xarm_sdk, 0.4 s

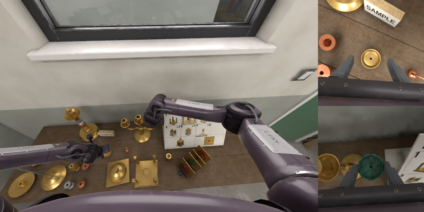R 518 45 998, 46 4 -89, 10 -99 0, 57. L 372 361 872, 37 17 -91, 42 -91 0, 74. Base. Camera 133 5 1605, 64 1 -77, 2 -100 0
right.set_servo_cartesian([517.8, 44.9, 997.6, 179.8, -27.7, 6.0])
right.set_gripper_position(439)
left.set_servo_cartesian([372.2, 361.5, 872.5, -179.8, -24.1, 24.6])
left.set_gripper_position(575)
base.move(0.0, 0.0, 0.0)

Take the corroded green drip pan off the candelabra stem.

right.set_servo_cartesian([517.1, 45.0, 1000.2, 179.8, -27.6, 5.9])
right.set_gripper_position(340)
left.set_servo_cartesian([372.2, 361.3, 872.5, -179.7, -24.1, 24.5])
